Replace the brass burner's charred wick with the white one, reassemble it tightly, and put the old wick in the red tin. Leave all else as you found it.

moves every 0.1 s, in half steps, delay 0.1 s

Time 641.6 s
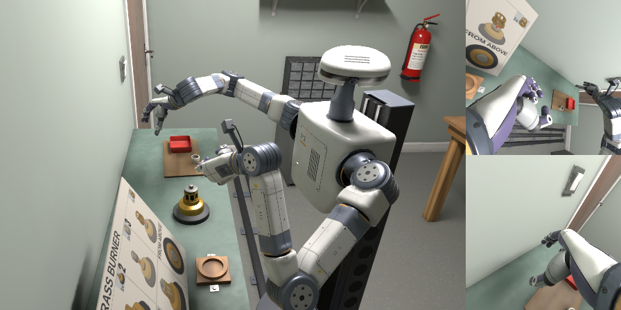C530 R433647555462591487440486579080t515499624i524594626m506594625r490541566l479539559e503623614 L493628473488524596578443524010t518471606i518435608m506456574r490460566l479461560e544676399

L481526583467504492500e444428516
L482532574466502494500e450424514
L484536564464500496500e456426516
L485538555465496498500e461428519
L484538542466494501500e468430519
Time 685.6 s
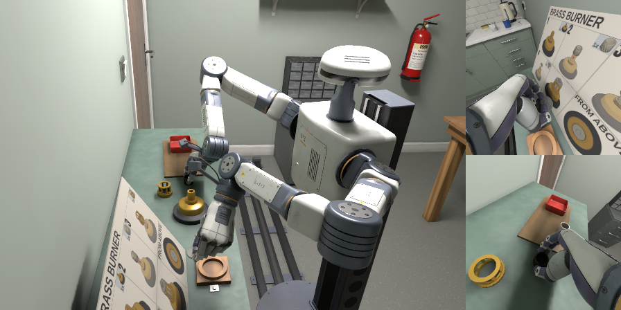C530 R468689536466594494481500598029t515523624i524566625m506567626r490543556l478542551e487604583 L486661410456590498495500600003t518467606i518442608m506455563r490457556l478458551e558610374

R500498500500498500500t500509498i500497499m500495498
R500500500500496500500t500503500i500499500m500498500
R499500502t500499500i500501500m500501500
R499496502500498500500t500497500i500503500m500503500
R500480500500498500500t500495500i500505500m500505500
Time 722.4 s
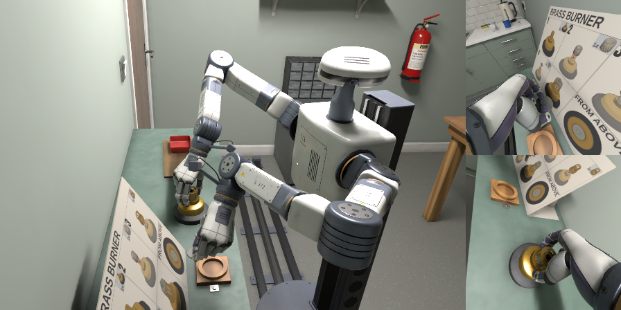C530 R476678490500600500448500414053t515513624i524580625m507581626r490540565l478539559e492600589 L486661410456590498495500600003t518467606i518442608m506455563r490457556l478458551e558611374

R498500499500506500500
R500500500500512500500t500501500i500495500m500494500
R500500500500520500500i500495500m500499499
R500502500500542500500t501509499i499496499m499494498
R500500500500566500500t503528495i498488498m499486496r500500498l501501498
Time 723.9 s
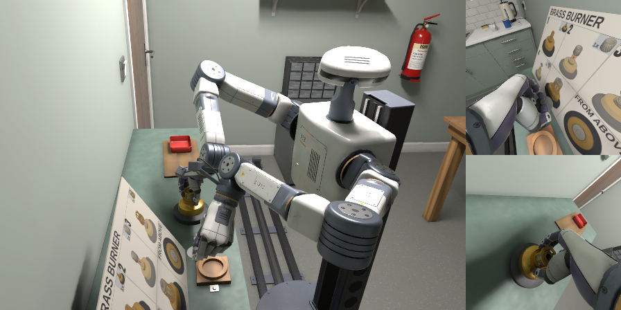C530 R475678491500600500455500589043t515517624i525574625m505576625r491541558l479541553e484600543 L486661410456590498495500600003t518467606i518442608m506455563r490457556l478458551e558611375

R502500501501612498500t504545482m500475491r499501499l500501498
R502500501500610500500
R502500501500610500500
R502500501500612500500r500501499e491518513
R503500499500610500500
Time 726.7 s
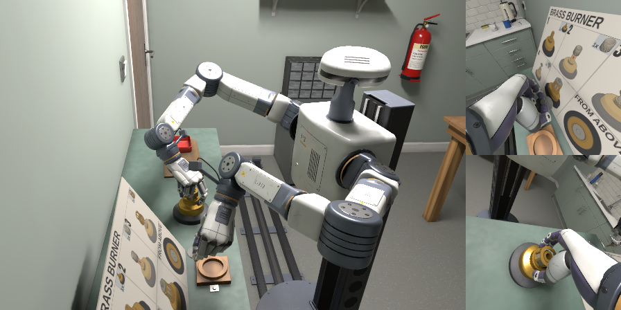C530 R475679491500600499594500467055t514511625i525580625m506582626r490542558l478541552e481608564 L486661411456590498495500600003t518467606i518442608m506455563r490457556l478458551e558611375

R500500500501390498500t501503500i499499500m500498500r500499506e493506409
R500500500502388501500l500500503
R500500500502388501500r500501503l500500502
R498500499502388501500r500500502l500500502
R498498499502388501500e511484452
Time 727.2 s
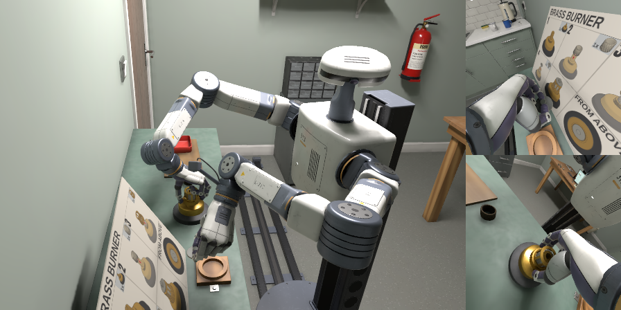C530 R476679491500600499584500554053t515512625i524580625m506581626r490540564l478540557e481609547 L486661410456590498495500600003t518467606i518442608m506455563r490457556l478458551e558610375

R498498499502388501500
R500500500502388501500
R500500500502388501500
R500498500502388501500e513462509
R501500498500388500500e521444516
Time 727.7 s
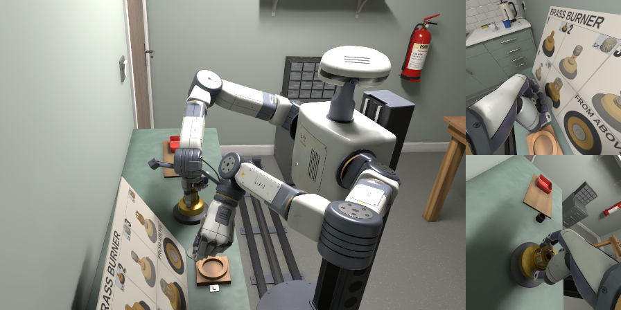C530 R475679491500600500497500600053t515513624i524580625m506580626r490540566l479539559e483604540 L486661410456590498495500600003t518467606i518442608m506455563r490457556l478458551e558610374

R501500498500388500500
R501498498500388500500
R500500500500388500500
R502500501500388500500
R502500501498392499500
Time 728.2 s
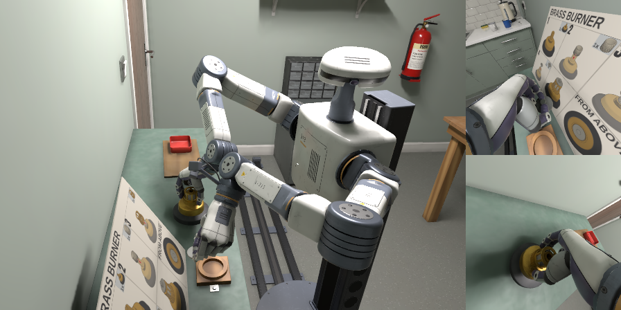C530 R475679490500600501412500548053t515513624i524580625m506580626r490540566l479539559e485595552 L486661410456590498495500600003t518467606i518442608m506455563r490457556l478458551e558611374

R502500501498390499500
R502500501500390500500
R501500503500392500500e520520607
R499500502498402499500
R499500502498410499500
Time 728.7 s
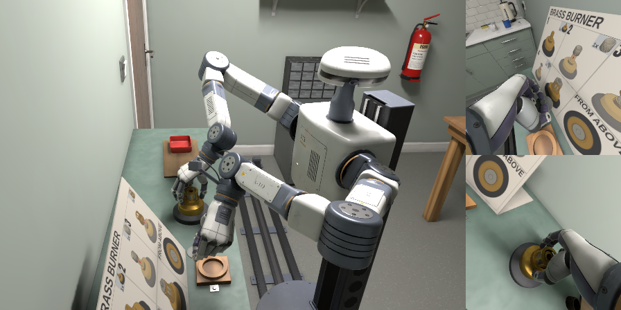C530 R476678490499600501418500442053t515513624i524580625m506580626r490540566l479539559e490599583 L486661411456590498495500600003t518467606i518442608m506455563r490457556l478458551e558610374

R499502502498430499500
R497500501497464498500e509500518
hold
hold
hold
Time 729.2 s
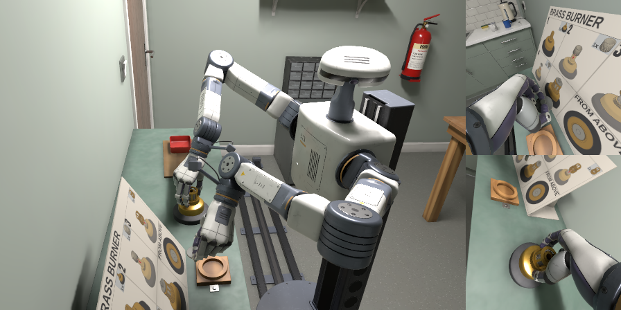C530 R476678490500600500448500414053t515513624i524580625m506580626r490540566l479539559e492600589 L486661410456590498495500600003t518467606i518442608m506455563r490457556l478458551e558611374

R498500499500502500500t500505500i500495500m500495500
R498500499500504500500
R500500500500510500500t499500500i500495500m500495500
R500500500500520500500t500499500i500495500m500499500
R500500500500542500500t501509499m500495499
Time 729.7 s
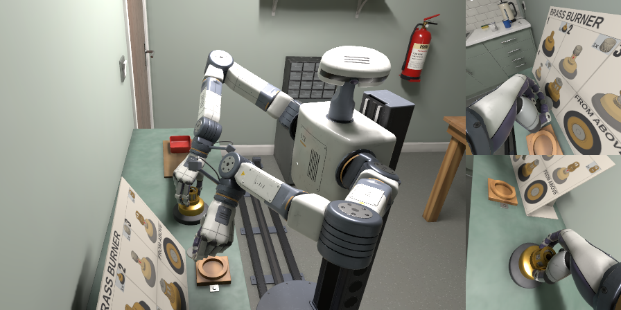C530 R476678490500600500445500416048t515514625i524576626m506577626r490540566l479539559e492600588 L486661411456590498495500600003t518467606i518442608m506455563r490457556l478458551e558611374

R500500500500566500500t503528494i499488498m500487496r500501498l500500498
R500500500500588500500t504543486i497480494m499478492r500500497e481484432
R498500499500600500500t504545484i497477493m499476491l501500497
R498500499502608501500t504545483i497475492m499474490r500500497e482476390
R498500499502608501500r500500497l501501498
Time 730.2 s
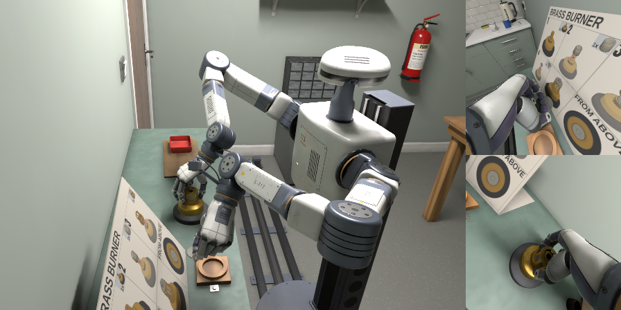C530 R476679490500600499406500466043t515517624i524574625m506576625r490540563l479539557e487598575 L486661411456590498495500600003t518467606i518442608m506455563r490457556l478458551e558611375

R497500501502608501500t504546483i497476493l500501498
R499500502500610500500r500500497l500500498e495498403
R499500502500610500500t505546482m499475491l500500498
R500500500502608501500
R502500501503608499500r499501498l500501498
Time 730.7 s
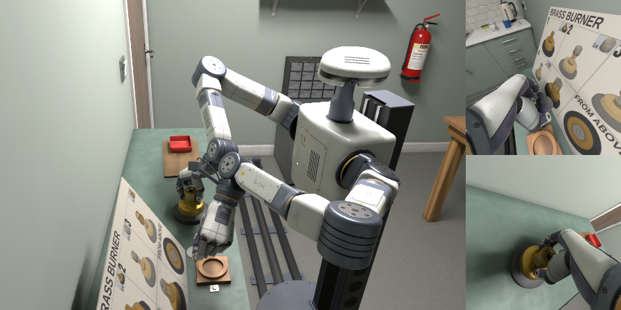C530 R475679490500600500427500568043t514517624i524574625m506576625r491540559l479540553e485598546 L486661410456590498495500600003t518467606i518442608m506455563r490457556l478458551e558611375

R502500501500608500500
R502500501500606500500e496522471
R502500501500608500500r500501499l500501499
R503500499500608500500
R503500499500608500500
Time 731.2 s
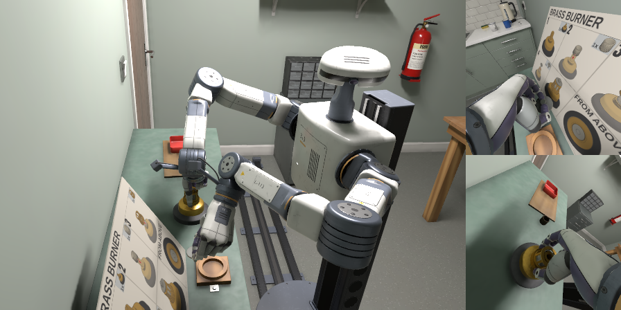C530 R475679491500600500507500600043t515517624i524574625m506576626r490541557l478541552e483603540 L486661411456590498495500600003t518467606i518442608m506455563r490457556l478458551e558610375

R503500499500608500500i497475493r500501499
R503500499500606500500e493510536
R503500499500606500500
R503500499500604500500
R501500498498590499500
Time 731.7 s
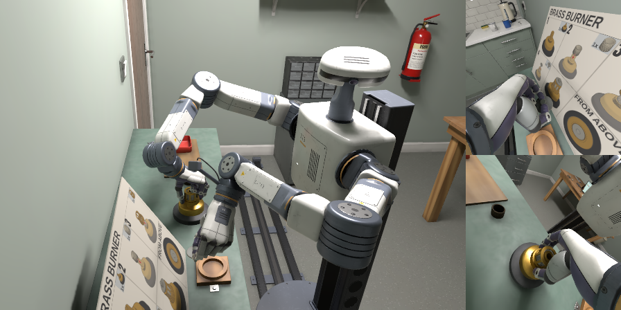C530 R475679491500600501592500539043t516517624i524575625m506576626r490542556l478542551e481608550 L486661411456590498495500600003t518467606i518442608m506455563r490457556l478458551e558611374

R501500498498570499500
R501500498500550500500
R501500498500536500500e504490527
R501500498500520500500
hold
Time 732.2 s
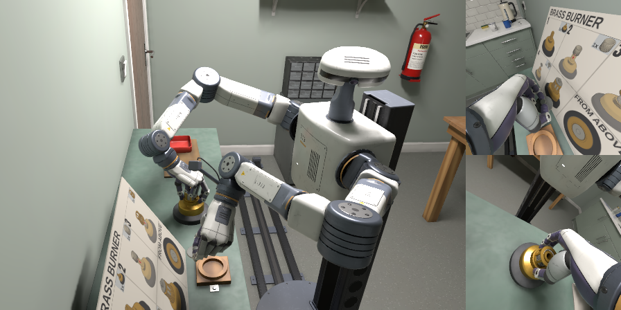C530 R476679491501600500599499490043t515517624i524574625m506576626r490542556l478542551e481607559 L486661411456590498495500600003t518467606i518442608m506455563r490457556l478458551e558611374

R499500497
hold
hold
R499500497500504500500
R499500497500510500500
R499500497499514502500
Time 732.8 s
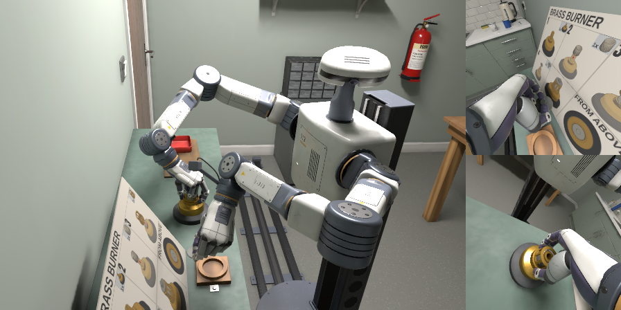C530 R476679491501600500599499484043t515517624i524574625m506576626r490542556l478542551e481607560 L486661411456590498495500600003t518467606i518442608m506455563r490457556l478458551e558611374

R499500497499514502500
R499500497500514500500
R499500497500514500500
R499500497500514500500
R499500497500514500500
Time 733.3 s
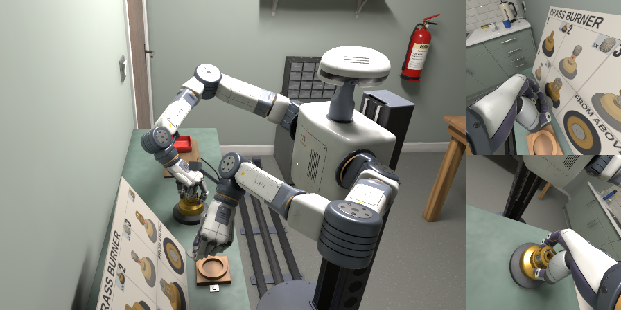C530 R476679491501600500595500470043t514517624i524574625m506576626r490542556l478542551e482606564 L486661411456590498495500600003t518467606i518442608m506455563r490457556l478458551e558611374

R499500497499514502500
R499500497499514502500
R499500497500514500500
R499500497500514500500
R498500496499514502500
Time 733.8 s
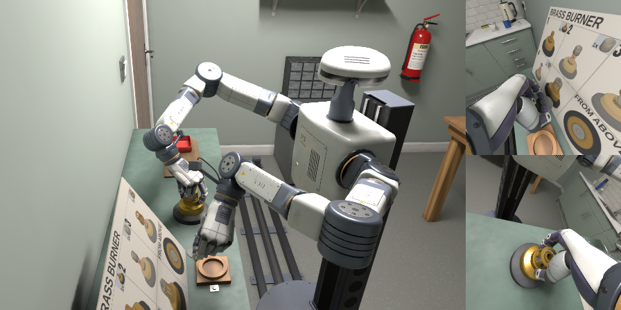C530 R476679491501600500591500458043t512517624i524573625m506576626r490542556l478542551e483606567 L486661411456590498495500600003t518467606i518442608m506455563r490457556l478458551e558611374

R498500496499514502500
R498500496500514500500
R498500496500514500500
R498500496499514502500
R498500496499514502500t510546482m499474490r500501500
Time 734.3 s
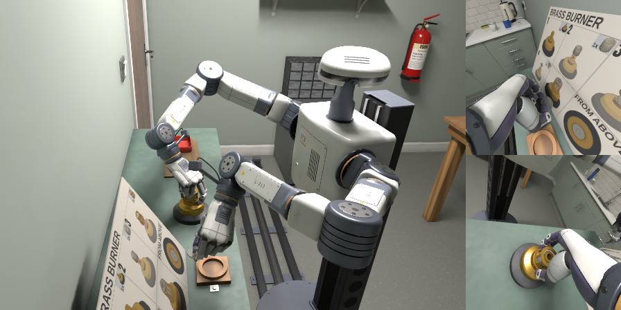C530 R476679491501600500585499448043t511517624i525573625m506576626r490542556l478542551e483605570 L486661411456590498495500600003t518467606i518442608m506455563r490457556l478458551e558611374

R498500496499516502500
R498500496499516502500
R498500496500514500500
R498500496500514500500t511546482
R498500496499514502500
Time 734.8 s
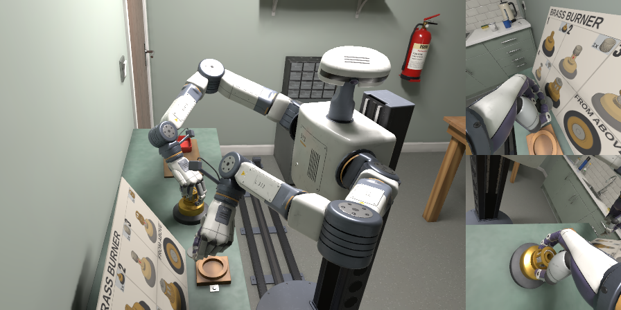C530 R476679491501600500578499437042t511517624i525573625m506576626r490543556l478542551e484604573 L486661411456590498495500600003t518467606i518442608m506455563r490457556l478458551e558611374

R498500496499516502500
R498500496500512500500t514546482
R498500496500508500500
R498500496499508502500
R498500496499508502500t517547482
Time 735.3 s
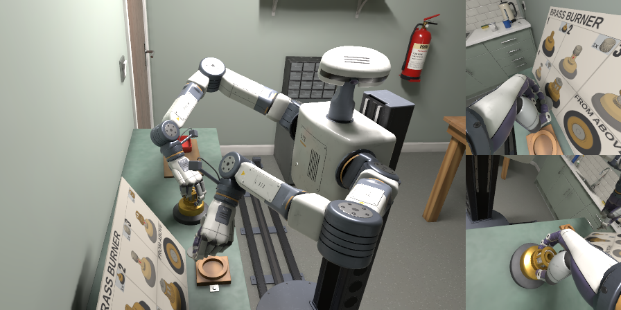C530 R476679491501600500572499430042t509517624i526572625m507576626r490543556l478542551e485603575 L486661411456590498495500600003t518467606i518442608m506455563r490457556l478458551e558611375

R498500496501508503500
R501500498500498500500
Rt518547481
hold
hold
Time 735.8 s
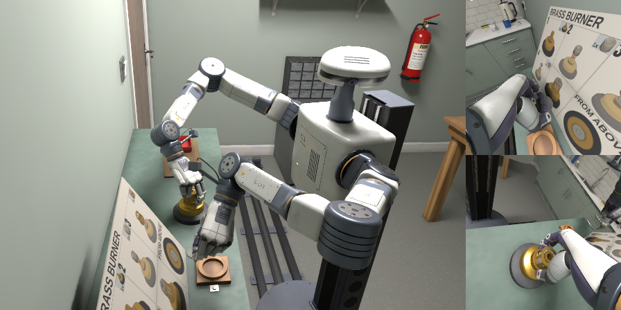C530 R476679491501600499573499431042t510517624i526572625m506575626r490543556l478542551e485604575 L486661411456590498495500600003t518467606i518442608m506455563r490457556l478458551e558611374

Rt518548481i495476492
Rt511528494i497487497m499486496
R500500500500500500500t501503500i500499500m500498500
Rt500498500i500502500m500502500
R500500500500498500500t500497500i500504500m500504500
R500494500t502492499i499509499m500509499r500499502l500499501
R500478500t504490499i498513499m500512499r500498503l501498503
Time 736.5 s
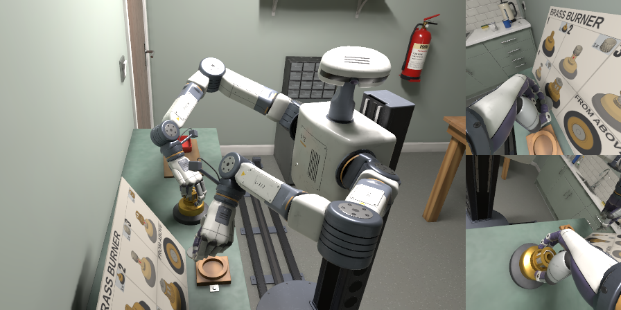C530 R476679491501600499573499432048t510513624i526575625m506578626r490543556l478542551e485604575 L486661410456590498495500600003t518467606i518442608m506455563r490457556l478458551e558611374

R500458500t504494500i498508500m500505500r500497505l501497504
R500440500t503500500r500499506l501499505
R499432504501494503500t502503501m500497500r500499505l500499504
R498434511501482503500r500500504l500500503
R497450519499466504500t501502501i500499500
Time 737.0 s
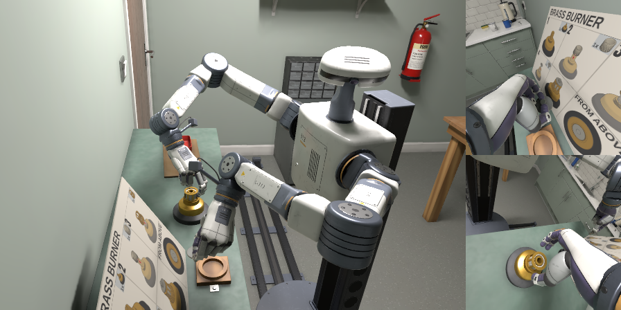C530 R476667491500600499575499433063t514507624i524585625m506585626r490541563l479539557e487599576 L486661411456590498495500600003t518467606i518442608m506455563r490457556l478458551e558611374

R494478530497448508500t500501500r500500502l500500502
R493498539499436509500t500501500
R493504539499430509500e494502484
R493506539501430510500
R495506540501428513500
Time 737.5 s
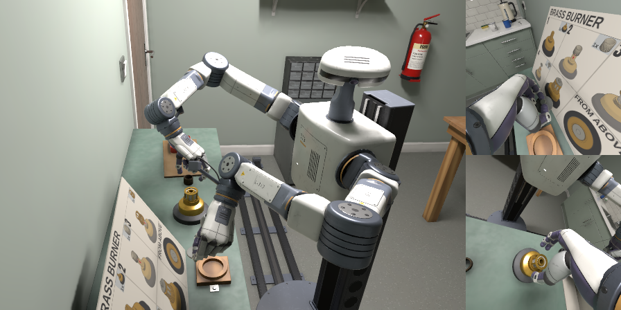C530 R475661499494600496597505475060t515509624i524584625m506584625r490540566l478539559e487598575 L486661411456590498495500600003t518467606i518442608m506455563r490457556l478458551e558611374

R495506540503428514500
R494504542506430513500
R494504542507430514500
R493504539507430514500e508486503
R493506539509430516500e510484507
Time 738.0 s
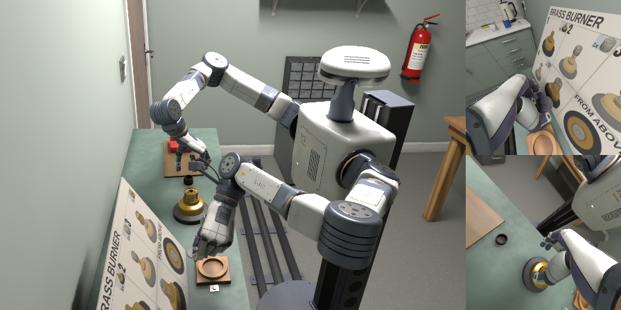C530 R473662511485598492588517545060t515509624i524584625m506584625r490540566l478539559e487597574 L486661411456590498495500600003t518467606i518442608m506455563r490457556l478458551e558611374

R495506540511430517500e510488514
R494504542511432517500e512490522 L499498509500502500500
R494504542511432517500e513492528 L497498527500508500500
R494504542512432518500e515494532 L492496552499514497500
R494506542514434519500e516496537 L488494576498520496500
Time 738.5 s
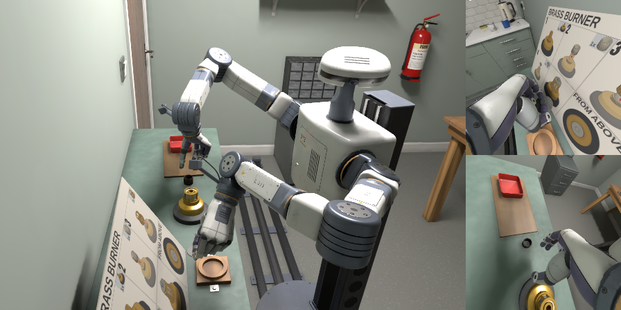C530 R471663521477597488545521587060t515509624i524584625m506584625r490540566l478539559e490595579 L486661413456590499497500600003t518467606i518442608m506455563r490457556l478458551e557610375

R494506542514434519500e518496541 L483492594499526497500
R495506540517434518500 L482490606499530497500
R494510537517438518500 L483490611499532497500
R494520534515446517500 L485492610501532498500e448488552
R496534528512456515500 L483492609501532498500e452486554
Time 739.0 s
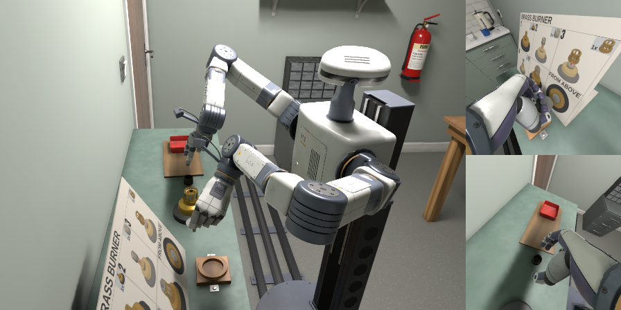C530 R469665532469594485479509597060t515509624i524584625m506584625r490540566l478539559e496596593 L482658441460591509524501597003t518467606i518442608m506455563r490457556l478458551e541606389

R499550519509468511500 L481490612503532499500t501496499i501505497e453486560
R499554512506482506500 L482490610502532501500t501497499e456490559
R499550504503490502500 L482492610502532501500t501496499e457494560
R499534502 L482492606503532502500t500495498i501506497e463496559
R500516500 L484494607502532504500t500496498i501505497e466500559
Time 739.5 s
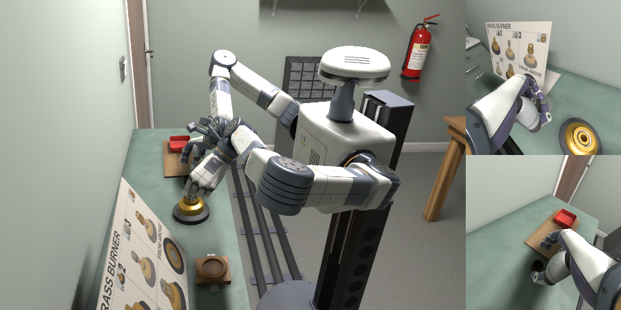C530 R468678536466593483458501591060t515509624i524584625m506584625r490540566l478539560e494602595 L478656471465591521551500586003t519467607i518442608m506455563r490457556l478458551e529604406

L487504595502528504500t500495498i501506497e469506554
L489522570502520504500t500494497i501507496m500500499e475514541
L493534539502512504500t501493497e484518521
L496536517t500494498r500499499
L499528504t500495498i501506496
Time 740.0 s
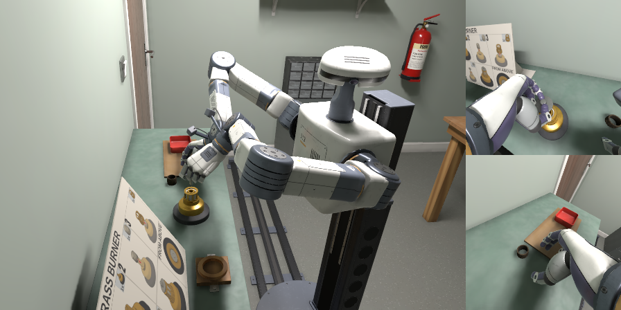C530 R468679536466593483458501591060t515509624i524584625m506584625r490540566l478539560e494602595 L475661491467590529566500575003t519467607i518442608m506455563r490457556l478458551e523607415

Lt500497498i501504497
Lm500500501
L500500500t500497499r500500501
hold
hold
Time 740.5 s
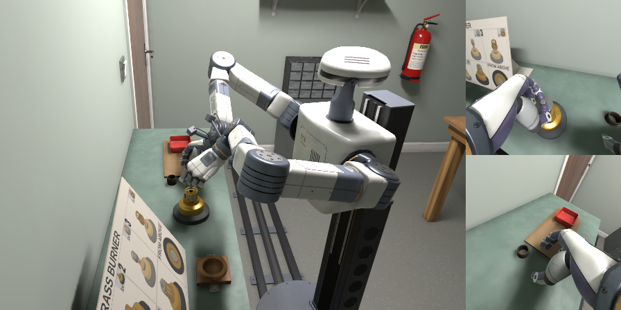C530 R468679536466593483458501591060t515509624i524584625m506584625r490540566l478539560e494602595 L475663491467590529567500575003t519467606i518442607m506455563r490457556l478458551e523608416

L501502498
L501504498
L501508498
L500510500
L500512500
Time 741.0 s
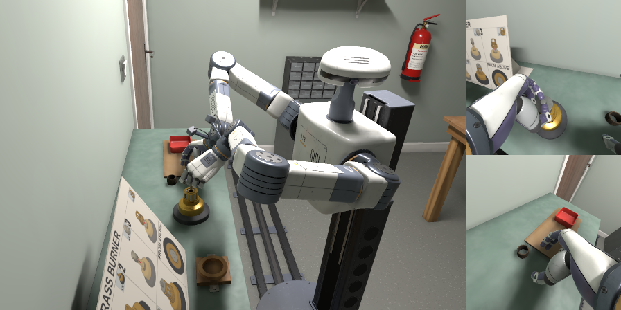C530 R468679536466593483458501591060t515509624i524584625m506584625r490540566l478539560e494602595 L475664491467590530566500575003t519467607i519442607m506455563r490457557l478458551e523609415

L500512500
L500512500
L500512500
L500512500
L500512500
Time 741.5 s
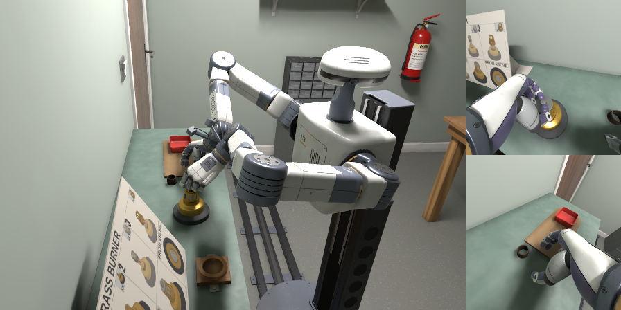C530 R468679536466593483458501591060t515509624i524584625m506584625r490540566l478539560e494602595 L475668491467590529566500575003t519467607i519442607m506455563r490457557l478458551e522611416

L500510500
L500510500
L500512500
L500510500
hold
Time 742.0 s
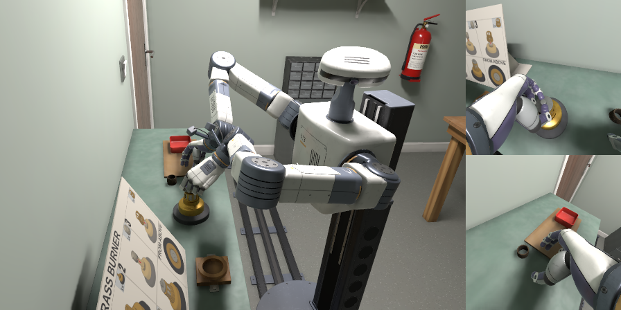C530 R468679536466593483458501591060t515509624i524584625m506584625r490540566l478539560e494602595 L475671491467590530566500575003t519467607i519442607m506455563r490457557l478458551e521613416

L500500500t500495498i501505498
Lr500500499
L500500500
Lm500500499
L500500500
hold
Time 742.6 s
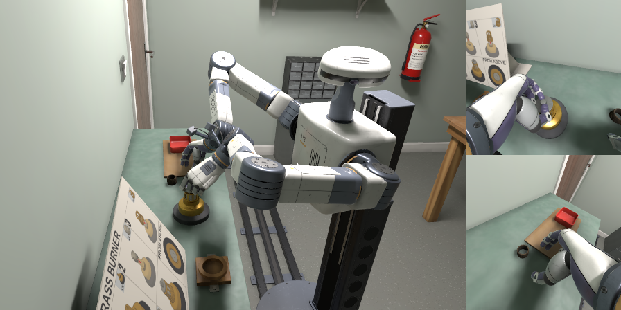C530 R468679536466593483458501591060t515509624i524584625m506584625r490540566l478539560e494602595 L475671491467590529566500575003t519467607i519442607m506455563r490457556l478458551e521613416

R491500499500496500500t500505500i500495500m500495500 Lt500498499i500503499
R477500499500488500500 L500500500500498500500t501500500i500501500m500500501
R460500499500480500500e512516529 Lt500502500i500498500
R442500497500470500500t500509499i499496500m500496499r500500499l501500499e514536543 L502500501500496500500t500505500i500496500
R439500498501470503500t500500499i500499500m500499500r499500500l501500500e513546545 Lt499508500i499491500m500501503r500501502l500501501
R451500498501476503500t500499500e511536534 L499500502t499506500i499491500m500501506r500500504l501503503
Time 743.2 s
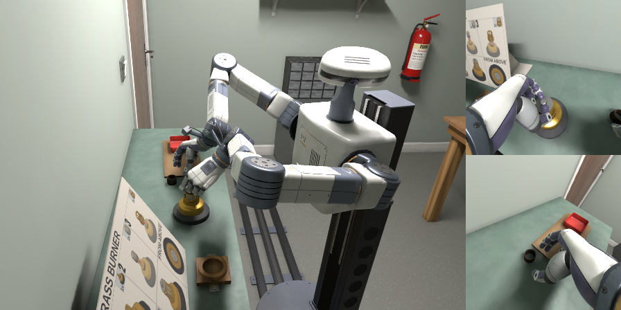C530 R459679535470593478443501582046t515517624i523578625m506578625r490540566l479539559e497609602 L475671491466590529565500576008t519470607i519439607m506455563r490457556l478458551e521613417

R469500499501484503500i500501500r500500501 L500492500t499502500i499494500m500502507r500503505l500501504
R487498498499492502500i500501500m500501500 L500478500m500501507r500502507l500501503
L501460496500498500500m500500505l500499504
L502446489499496497500r500500504l501501504
L505446467499490497500l501501504
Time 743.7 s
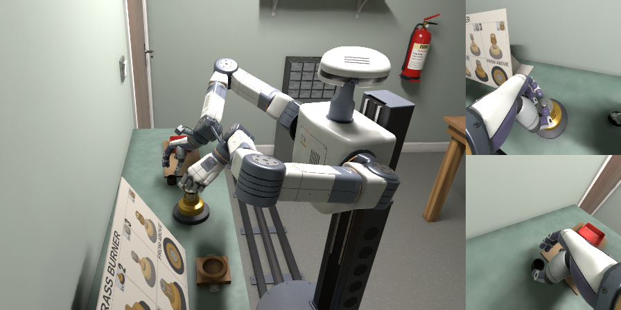C530 R453679535471592475435500576050t515514624i524579625m506579625r490540566l479539559e498611605 L475666491466590529564500577014t518474607i517432608m506457572r490460564l478460555e522611416

L510460435499482497500m500500501r500500501e528474458
L513476408498476499500r500500501e535480444
L515488395498472499500e539488437
L517494391498470496500
L517494389498470496500
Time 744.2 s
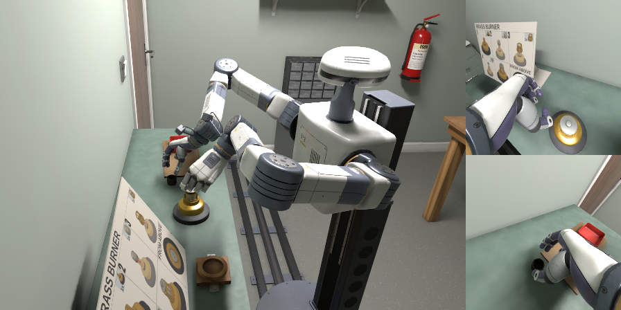C530 R453679535471592475435500576050t515514624i524579625m506580625r490540566l479539559e498611605 L478657469463590521548500588014t518474607i517432608m506456574r490460566l479461559e532605401

L518494390498470499500
L518494390498470499500e552500441
L517494389500468500500e556500441
L515492390499468502500e557500447
L517494391499470502500
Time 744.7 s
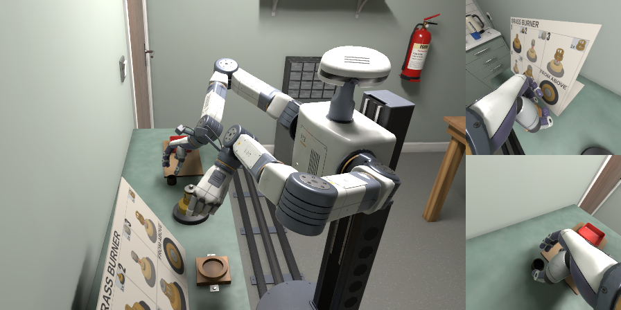C530 R453678535471592475435500576050t515514624i524579625m506580625r490540566l479539559e498611605 L482655442460591511524499597014t518474607i517432608m506456574r490460566l479461559e543606388

L517494391499470502500
L514500399499472502500
L512514417501476503500
L509528443501484503500e529514478
L504534472499492502500
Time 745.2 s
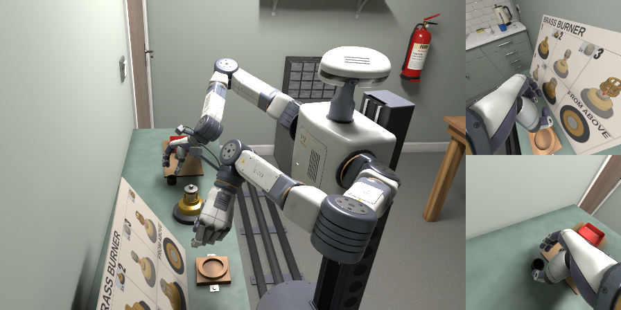C530 R453678535470592475435500576050t515514624i524579625m506580625r490540566l479539559e498611605 L486655414457590500499499600014t518474607i517432608m506456574r490460566l479461559e557610376

L501528491
L501516498
hold
R500500500
hold
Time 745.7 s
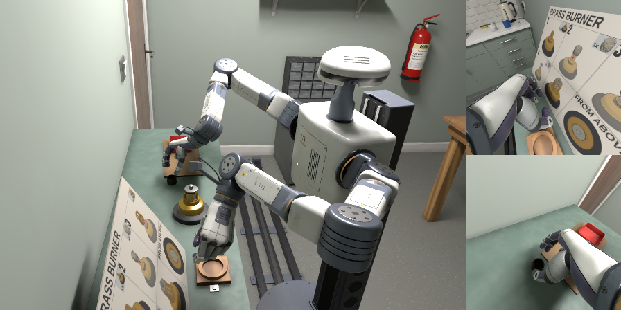C530 R453679535470592475435500576050t515514624i524579625m506580625r490540566l479539559e498611605 L486661410456590498495500600014t518474607i517432608m506456574r490460566l479461559e558612374

R501506498t500505500i500495500m500495500
R502518497
R502530497501500498500t500505500i500495500
R501538498t500504500i500495500m500495500e489530498
R501538498t500504500i500495500e489536498
R500534500t500504500i500495500m500495500
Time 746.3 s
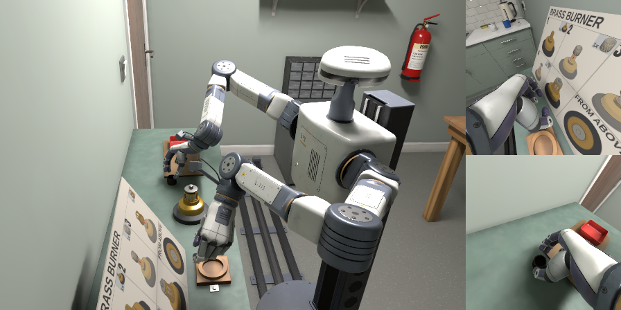C530 R454685534471593475435500576038t515520624i524572625m506573625r490540566l479539559e496616604 L486661410456590498495500600014t518474607i517432608m506456574r490460566l479461559e558612374

R500524500t500504500i500495500m500495500
Rt500504500i500495500
Rt500501500i500498500m500501500
Rt500506499i500498499m500498499r500500499
Rt501513497i499495498m500495498r500500497l500500498
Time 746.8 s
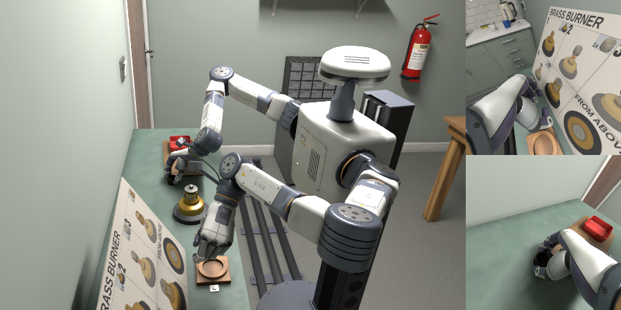C530 R454689534471593475435500576031t515523625i524568626m506569625r490540566l479539559e495618603 L486661410456590498495500600014t518474607i517432608m506456574r490460566l479461559e558612374

Rt501515496i499494498m500493498
R500492500t501511498i499495499m500495499r500500497l501500497
R500476500t501511498i499494499m500494499r500500497
R499458504r500500497l501501497
R501444513500504500500r500500497
